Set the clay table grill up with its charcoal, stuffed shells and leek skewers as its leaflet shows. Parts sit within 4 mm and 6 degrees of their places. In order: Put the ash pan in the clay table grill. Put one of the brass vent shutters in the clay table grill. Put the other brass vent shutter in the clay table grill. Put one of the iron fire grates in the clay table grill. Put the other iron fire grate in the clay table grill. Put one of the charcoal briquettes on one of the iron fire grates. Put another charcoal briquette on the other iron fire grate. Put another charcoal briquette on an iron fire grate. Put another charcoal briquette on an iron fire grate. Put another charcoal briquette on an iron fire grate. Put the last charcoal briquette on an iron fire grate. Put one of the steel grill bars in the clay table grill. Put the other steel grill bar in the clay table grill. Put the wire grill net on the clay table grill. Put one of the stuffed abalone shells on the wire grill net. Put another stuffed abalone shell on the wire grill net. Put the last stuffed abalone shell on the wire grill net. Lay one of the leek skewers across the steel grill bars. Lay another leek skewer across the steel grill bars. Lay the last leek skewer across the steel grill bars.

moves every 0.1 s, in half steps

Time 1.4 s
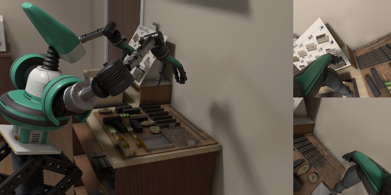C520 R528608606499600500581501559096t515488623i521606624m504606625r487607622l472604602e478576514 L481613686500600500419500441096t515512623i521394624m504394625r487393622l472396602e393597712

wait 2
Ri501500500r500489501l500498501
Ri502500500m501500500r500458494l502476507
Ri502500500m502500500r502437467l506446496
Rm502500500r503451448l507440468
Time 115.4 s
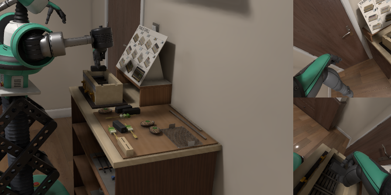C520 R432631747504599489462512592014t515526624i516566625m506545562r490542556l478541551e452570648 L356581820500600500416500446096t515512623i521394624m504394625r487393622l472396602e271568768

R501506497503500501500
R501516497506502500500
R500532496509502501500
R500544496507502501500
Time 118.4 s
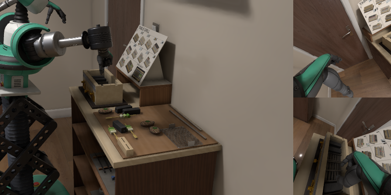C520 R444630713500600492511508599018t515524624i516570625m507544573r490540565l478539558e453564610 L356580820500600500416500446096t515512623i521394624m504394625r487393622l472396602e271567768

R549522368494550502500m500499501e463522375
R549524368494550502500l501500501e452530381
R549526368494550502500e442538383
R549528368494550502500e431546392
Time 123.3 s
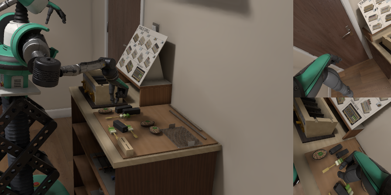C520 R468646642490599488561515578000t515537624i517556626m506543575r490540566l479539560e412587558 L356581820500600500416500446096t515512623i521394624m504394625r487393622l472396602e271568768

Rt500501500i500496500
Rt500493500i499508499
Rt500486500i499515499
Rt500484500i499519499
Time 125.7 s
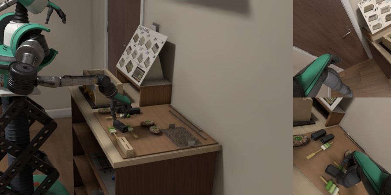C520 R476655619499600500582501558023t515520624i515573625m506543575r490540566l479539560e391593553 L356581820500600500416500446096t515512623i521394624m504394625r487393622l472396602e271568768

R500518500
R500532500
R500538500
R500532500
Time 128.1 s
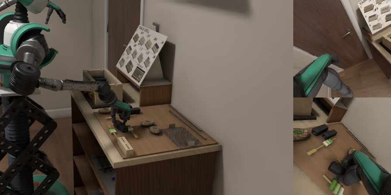C520 R476663619499600500582501558014t515526625i515569626m506543574r490540566l479539560e393593553 L356581820500600500416500446096t515512623i521394624m504394625r487393622l472396602e271567768

Rt501507498i501493498m500500498r500501499l500500499
Rt501513496i501489497m500500497r500500497l501500497
R500496500t501515496i501487497m500500497
R500488500m500500497r500500497l501501497
R498474505500496500500t501513497m500500497r500500497l501500497
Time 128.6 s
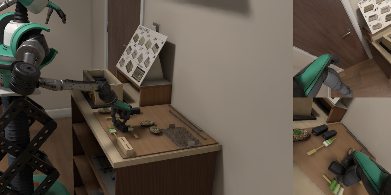C520 R476663619499600500582501558012t515528624i515568625m506543571r491540563l479539557e393593553 L356581820500600500416500446096t515512623i521394624m504394625r487393622l472396602e271567768

R495458515498492501500m500500497
R489446537498480501500m500500497r499500497l500500498e511494500
R481442566498466501500e529494503
R474442590498452501500i502486497m500500497r500501497l500500498e551492508
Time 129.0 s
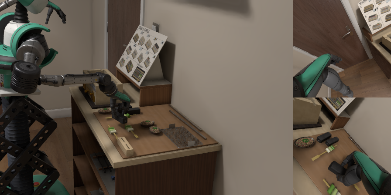C520 R473653626499600499574502568012t515528624i515568625m506543567r490540559l479539554e395592554 L356581820500600500416500446096t515512623i521394624m504394625r487393622l472396602e271568768

R469444605499446503500e570482513
R467450612499444503500m500500497r500501498l500501498e586476521
R466454615499442503500e596470530
R466458615498442501500e603464541
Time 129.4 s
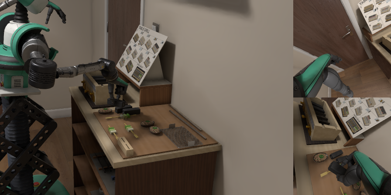C520 R467643648498600497543504590012t515528624i515568625m506543564r490541557l479540552e411587558 L356581820500600500416500446096t515512623i521394624m504394625r487393622l472396602e271568768

R466456615500442500500i502487496m500501499r500501499l500501499
R465460617501442502500
R463462618499442503500
R463466618498442501500r499502499l500501500
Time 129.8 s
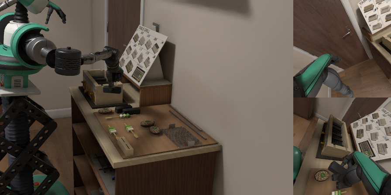C520 R460635671499600495504505600013t515528624i515568625m506544563r490542556l478541551e432578571 L356581820500600500416500446096t515512623i521394624m504394625r487393622l472396602e271568768

R464470620500444500500e591446608
R464474620500448500500e575446618
R464478620500458500500
R465488617500472500500
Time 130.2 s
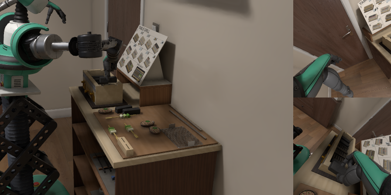C520 R453631691501600494471506595013t515528624i515568625m506544563r490543556l478542551e448567594 L356581820500600500416500446096t515512623i521394624m504394625r487393622l472396602e271568768

R467496612502486499500
R473506593e523488590
R482512563502500499500e513492564
R491512536e507496534
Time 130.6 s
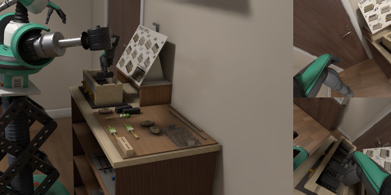C520 R446631713502600493461507592013t515528624i515568625m506544563r490543556l478542551e454565613 L356581821500600500416500446096t515512623i521394624m504394625r487393622l472396602e271568768

hold
hold
hold
hold
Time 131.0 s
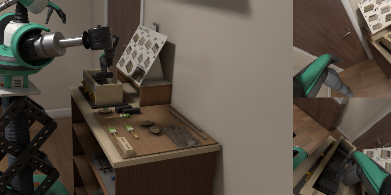C520 R446632715502600494462506592013t515528624i515568625m506544563r490543556l478542551e454565614 L356581820500600500416500446096t515512623i521394624m504394625r487393622l472396602e271568768

R500506500502500499500
R499516498502498499500
R501532497501498497500
R501544497501498497500
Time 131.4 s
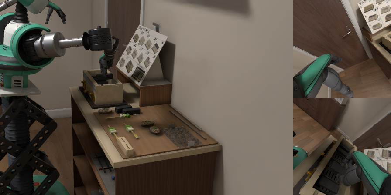C520 R446635715502600495461506592013t515528624i515568625m506544563r490543556l478542551e454566614 L356581821500600500416500446096t515512623i521394624m504394625r487393622l472396602e271568768

R499554498
R500554500e504518509
R500546500e503514507
R500534500e502512506
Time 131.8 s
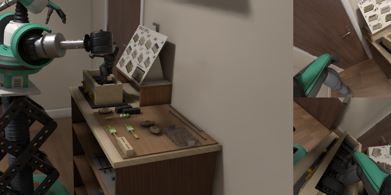C520 R446644715503600495461506592013t515528624i515568625m506544563r490543556l478542551e455570616 L356580820500600500416500446096t515512623i521394624m504394625r487393622l472396602e271567768

R499522498e501508504
R500510500t500513496m500501500
hold
R500500500
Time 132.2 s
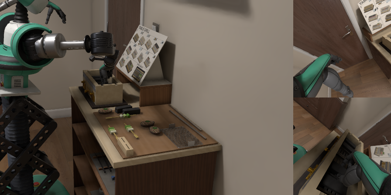C520 R446649715503600495461505592013t515528624i515568625m506545563r490543556l478542551e455571616 L356581821500600500416500446096t515512623i521394624m504394625r487393622l472396602e271568768

hold
hold
Rt500507499i501493499
Rt501500500i500499500
R500494500t500499500i500501500
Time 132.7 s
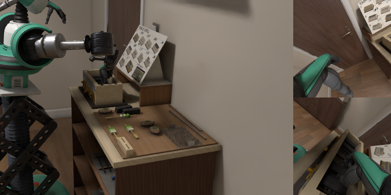C520 R446649715503600495461505592014t514527624i515568625m506545563r490543556l478542551e455571616 L356581821500600500416500446096t515512623i521394624m504394625r487393622l472396602e271568768

R500486500t500499500i500501500
R499470498
R501450497t500498500m500499503r500499502l500499501
R513436484500498500500m500499506r501496503l501498505
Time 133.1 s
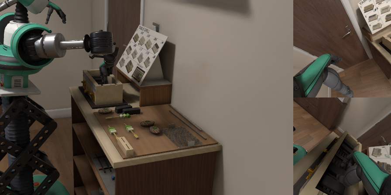C520 R446643714503600495461505592016t514526624i515569625m506545564r490543556l478542551e455569615 L356581821500600500416500446096t515512623i521394624m504394625r487393622l472396602e271568768

R527436461501496502500m500500506r500499505l500499503e490486452
R546450432501496502500m500500503r500499503l501499505e484494433
R563470410501494504500m500500502r500501505l501499504e480508422
R573490397501494504500m500500502
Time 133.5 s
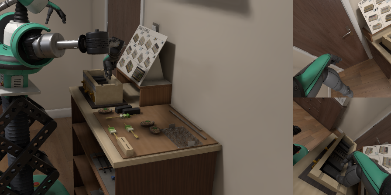C520 R455633703502600496458504591017t514524624i515570625m506544569r490541562l479540557e452568603 L356580821500600500416500446096t515512623i521394624m504394625r487393622l472396602e271567768

R577510391501492504500m500500502r500501503l500499502
R574526395501492502500m500500502r500500502
R570544401501492502500m500500502l500500501
R559566416501494502500m500500502r500499501
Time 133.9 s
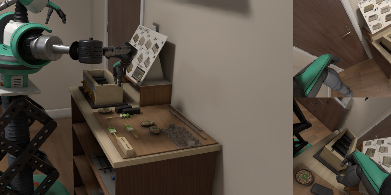C520 R469637683501600498453502588017t514524624i515570625m506544572r490541565l478539559e447574589 L356581820500600500416500446096t515512623i521394624m504394625r487393622l472396602e271567767

R546586436501494502500m500500502r500499501e496524489
R529586458501494502500m500500502e504518505
R515568479
R506540493500498500500m500500501
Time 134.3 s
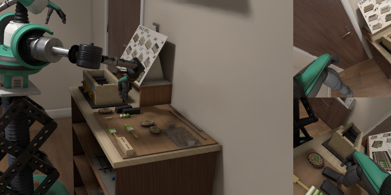C520 R476652673499600499450500587017t514524624i515570625m506544574r490540566l478539559e447579588 L356581820500600500416500446096t515512623i521394624m504394625r487393622l472396602e271568768

hold
R500504500
hold
hold
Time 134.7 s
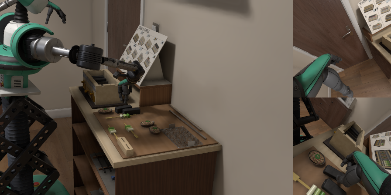C520 R476655673499600499450500587017t514524624i515570625m506544574r490540566l479539559e447579589 L356581820500600500416500446096t515512623i521394624m504394625r487393622l472396602e271568768

R499512498500498500500t501497500i500502500
R499524498500496500500
R499530498
R500524500
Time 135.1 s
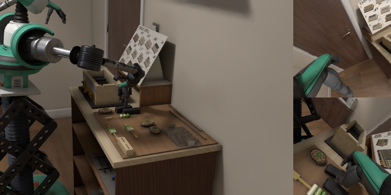C520 R476658673499600499448500586020t515522624i515571625m506544574r490540566l479539559e447581590 L356581820500600500416500446096t515512623i521394624m504394625r487393622l472396602e271568768

R497516503
R493506509
R492500512
R494500511
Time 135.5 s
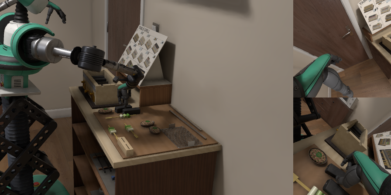C520 R475661674499600499448500586021t515521624i515572625m506544574r490540566l479539559e448582591 L356581820500600500416500446096t515512623i521394624m504394625r487393622l472396602e271568768

R498500505
R501500497
Rt500501500
hold
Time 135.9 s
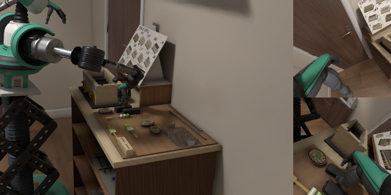C520 R475661674499600499448500586021t515521624i515572625m506544574r490540566l479539559e448582591 L356581821500600500416500446096t515512623i521394624m504394625r487393622l472396602e271568768

hold
R504500500497500497500
R506500500491502495500
R509504501488502492500
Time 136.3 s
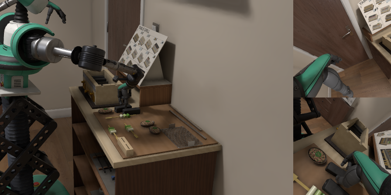C520 R476661674501600496449504586020t515522624i515572625m506544574r490540566l479539559e448581592 L356581820500600500416500446096t515512623i521394624m504394625r487393622l472396602e271568768

R509510501488504492500
R507512501491502495500
R504512500
hold
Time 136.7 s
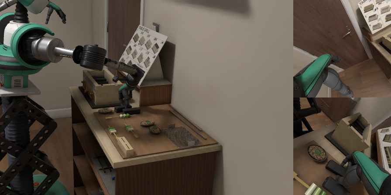C520 R477664674504599491450510586020t515522624i515572625m506544574r490540566l479539559e449581594 L356581821500600500416500446096t515512623i521394624m504394625r487393622l472396602e271568768

hold
hold
Rt500502500i500497500
Rt500505500i500495500
hold
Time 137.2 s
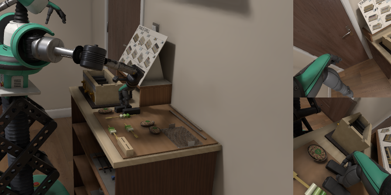C520 R477664674504599491450510586016t515525624i515569626m506544574r490540566l479539559e449581594 L356581820500600500416500446096t515512623i521394624m504394625r487393622l472396602e271568768

Rt500504500i500495500
Rt500502499i500497499
Rt500507498i501492498m500500498r500500498l500500499
Rt501513497i502487496m500500497r500500497l501500497
Rt501514497i502486496m500500497r500500497
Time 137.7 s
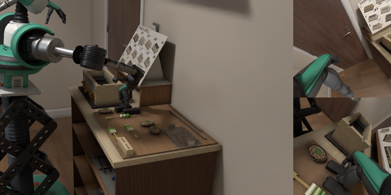C520 R477664674504599491450510586014t515526624i516567625m506544572r490540564l479539557e449581594 L356581820500600500416500446096t515512623i521394624m504394625r487393622l472396602e271568768

Rm500500497r500500497l501501497
R500492500m500500497r500500497
R498480501m500500497r500500497l500500498
R499452503500502500500m500500497r500500497l500500498e497480493
